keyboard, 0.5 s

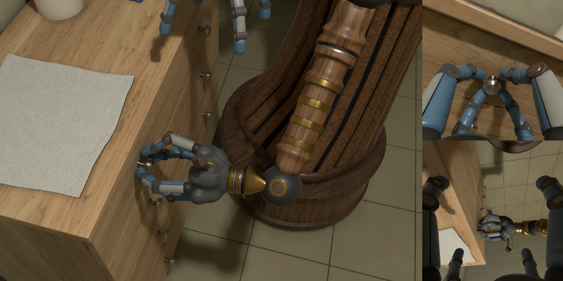R 5 568 715, -6 98 -21, 38 -17 -91, 195, tips 0 -110 179, 109 0 179, 0 109 179, -109 0 179. L -142 785 505, -95 14 27, -1 -90 44, 43, tips 0 32 177, 31 0 176, 0 -31 176, -31 0 176. Camera 837, -1 81 59, 100 1 0

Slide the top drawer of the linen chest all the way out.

L> a2 x38 thumb 0 -18 -9 index -26 0 -13 middle 0 26 -13 ring 26 0 -13
